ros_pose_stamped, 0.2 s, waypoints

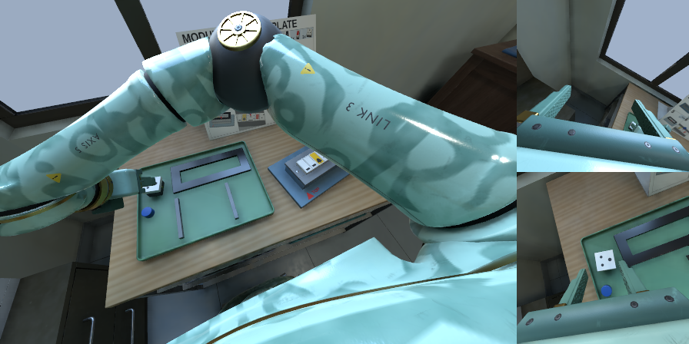R 501 163 832, 53 -9 -84, -19 -98 -1, 57. L 386 428 1150, 81 18 -56, 27 -96 9, 110. Base. Head -23 57. Camera 209 -27 1190, 50 -21 -84, -39 -92 0
right_pose: {position: {x: 0.5010, y: 0.1634, z: 0.8323}, orientation: {x: 0.956, y: -0.093, z: 0.278, w: 0.022}}
right_gripper: {position: 0.0568}
left_pose: {position: {x: 0.3863, y: 0.4279, z: 1.1495}, orientation: {x: -0.871, y: -0.144, z: -0.469, w: 0.023}}
left_gripper: {position: 0.1100}
base: {forward: 0.0000, left: 0.0000, turn_left: 0.000}
head: {pan: -0.398, tilt: 1.001}

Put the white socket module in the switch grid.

right_pose: {position: {x: 0.5079, y: 0.1609, z: 0.8197}, orientation: {x: 0.955, y: -0.097, z: 0.278, w: 0.023}}
left_pose: {position: {x: 0.3863, y: 0.4277, z: 1.1496}, orientation: {x: -0.871, y: -0.144, z: -0.469, w: 0.023}}
head: {pan: -0.396, tilt: 1.000}
